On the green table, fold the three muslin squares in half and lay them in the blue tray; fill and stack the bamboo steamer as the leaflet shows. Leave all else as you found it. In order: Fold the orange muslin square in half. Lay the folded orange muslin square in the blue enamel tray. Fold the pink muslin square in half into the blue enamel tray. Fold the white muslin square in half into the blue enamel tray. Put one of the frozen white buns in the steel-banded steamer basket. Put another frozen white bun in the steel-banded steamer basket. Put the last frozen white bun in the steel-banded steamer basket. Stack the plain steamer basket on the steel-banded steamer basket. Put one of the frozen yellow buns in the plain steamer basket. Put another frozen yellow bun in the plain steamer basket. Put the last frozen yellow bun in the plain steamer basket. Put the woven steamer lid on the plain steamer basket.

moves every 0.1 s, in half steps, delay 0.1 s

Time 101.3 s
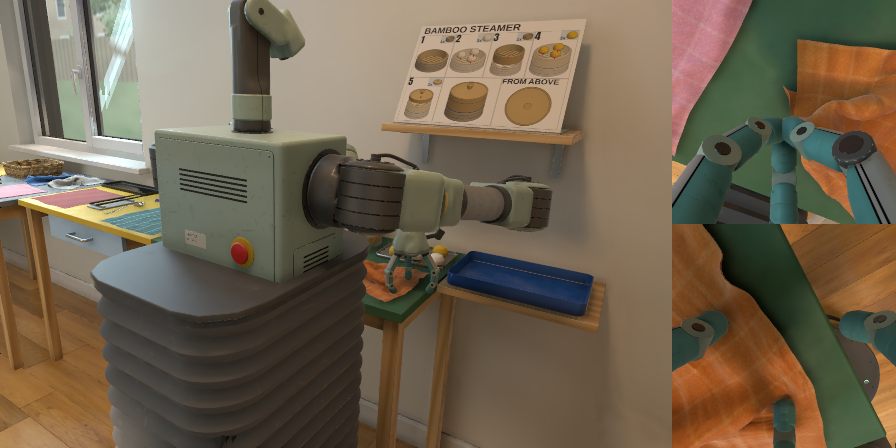C516 R552617518506600503496503400084t500450647i543525647m457526646e592550462 L507604549500600500588500547000t500505647i503496648m489494647e439533563

R498506499489498509500
R498504499
hold
Rm498502500
Rm502497500
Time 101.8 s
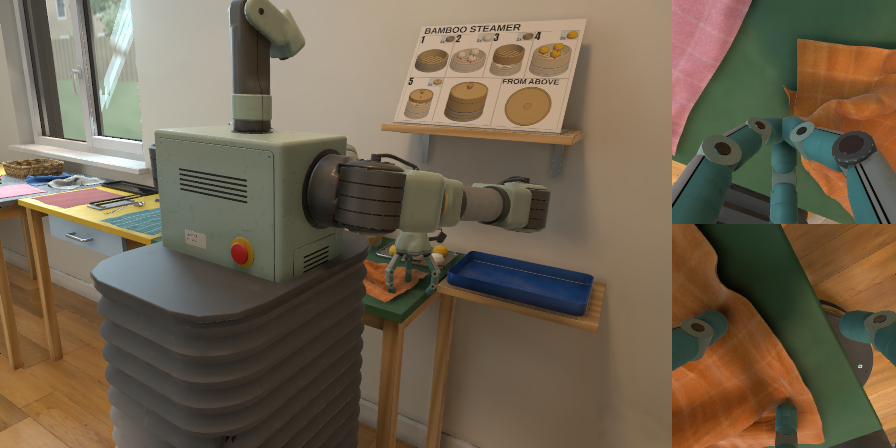C516 R552617518501600497497497400087t500450646i543525647m453530647e592551463 L507604549500600500588500547000t500505647i503496648m489494647e439533563

Rt500503500i496498500m503496500
Rt500507500i492495499m507493500
Rt500510500i490494498m508494500
Rt500520501i493496499m513492501
Rt500520500m512493500
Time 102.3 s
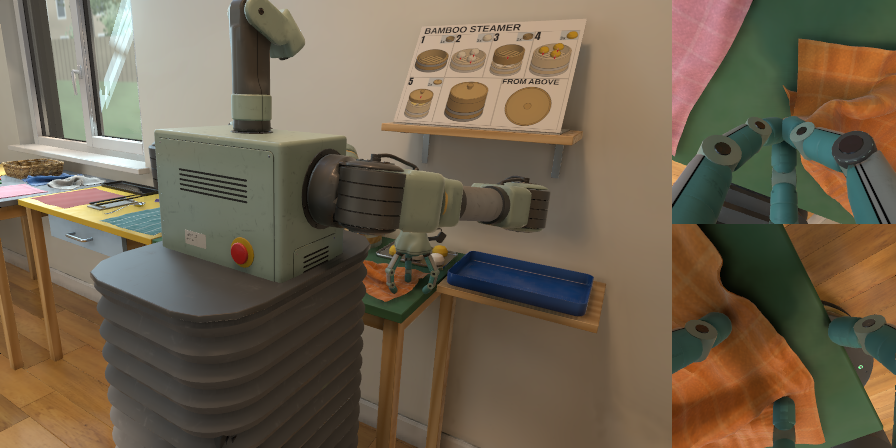C516 R552617518501600498497498400072t500454647i535520645m460523647e592551463 L507604549500600500588500547000t500505647i503496648m489494647e439533563

Rt500517499m512493500
Rm511494500
Rt500506499
R499504496
hold
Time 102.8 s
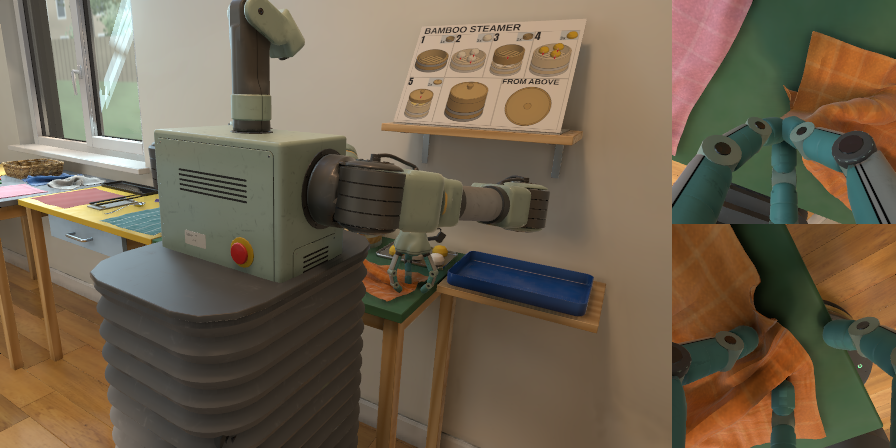C516 R551617518501600497497497400048t500472647i533519645m473515647e592551463 L507604549500600500588500547000t500505647i503496648m489494647e439533563

Rm504499499
hold
hold
hold
Rt500508500m509495500
Rt500512502m508495502
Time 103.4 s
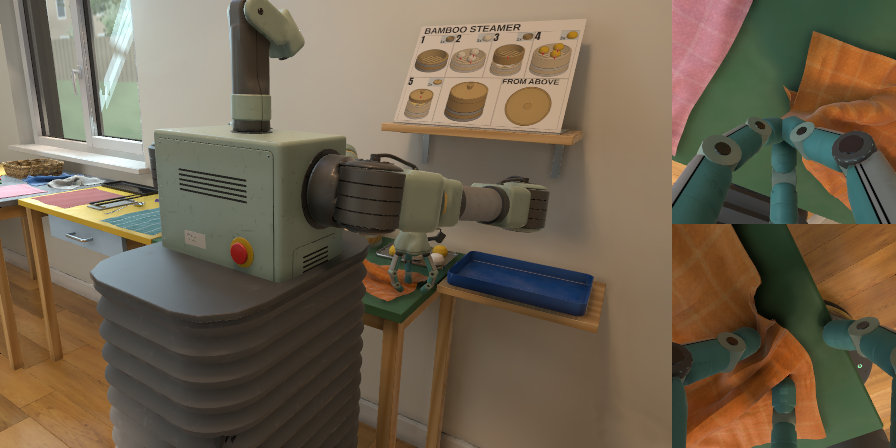C516 R551617518501600497497497400045t500473646i533519645m476514647e592551463 L507604549500600500588500547000t500505647i503496648m489494647e439533563

Rt500513501m509495501
Rt500517498m511494498
Rt500517496m513493496
hold
hold
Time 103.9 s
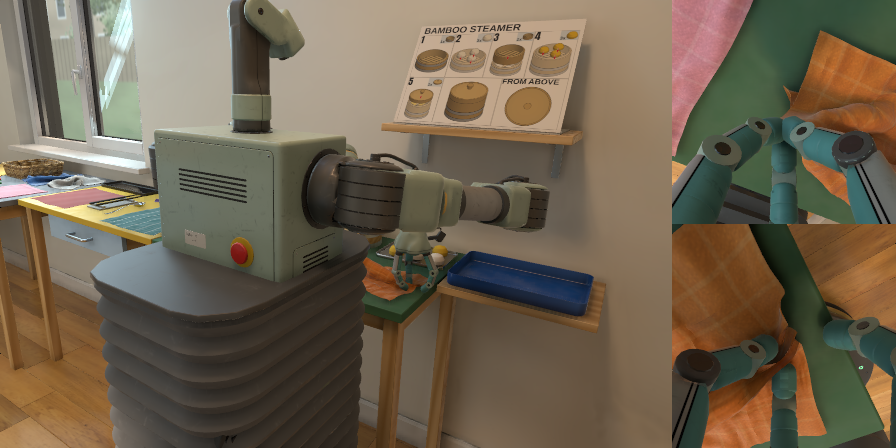C516 R551617519501600498497498400024t500489647i533519645m491506646e592551463 L507604549500600500588500547000t500505647i503496648m489494647e439533563

Rt500505497
hold
Rt500504498
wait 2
R501498498 L499494497
R501494498 L499492497
R501486498500500500500 L498486499
R501478498502500501500 L498484499
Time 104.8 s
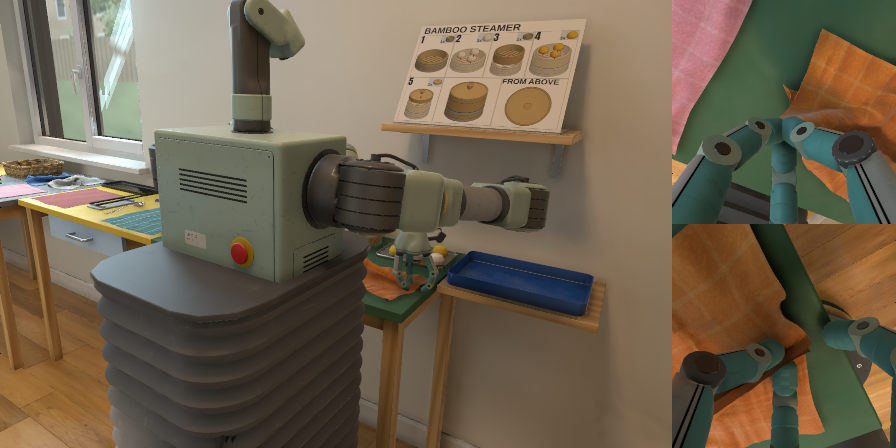C516 R552617518501600497497497400021t500491647i533519645m492506646e592550463 L507603549500600500588500547000t500505647i503496648m489494647e439533563

R500470500 L496478501
R500462500504500501500 L496474501
R500456500 L496468501
R502450501504500501500 L497466501
R502446501 L498464499
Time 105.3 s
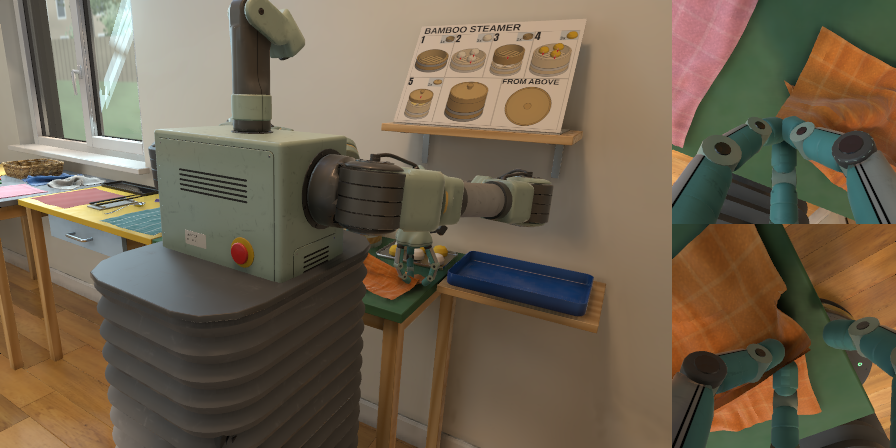C516 R552611518501600498497498400021t500492646i533519645m492506646e592548463 L507599550500600500588500547000t500505647i503496648m489494647e438530563

R502444501 L496462499
R502444501502500501500 L496460501
R500444500 L496462501
R502444501 L496462499
R500444500 L498462499
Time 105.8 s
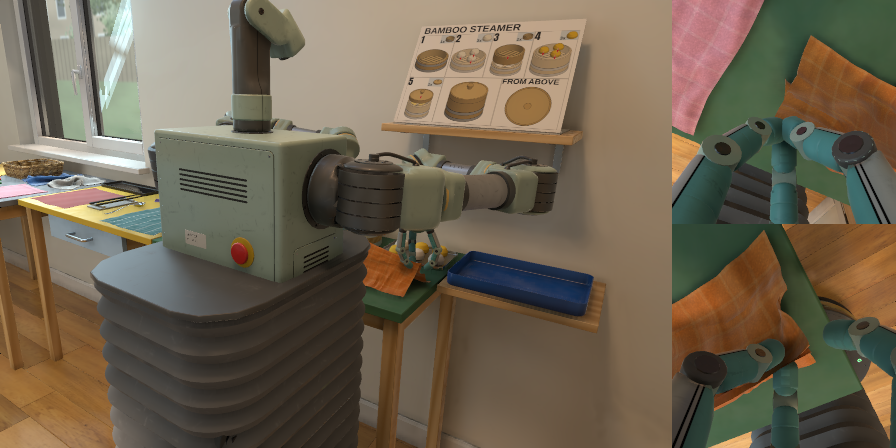C516 R552601519500600500497500400021t500492646i533519645m492506646e593541462 L506592550500600500588500547000t500505647i503496648m489494647e437526562

R502444501 L498462499
R502444501 L498462499
R502444501 L498462499
R500444500 L496462499
R500448500 L496464499
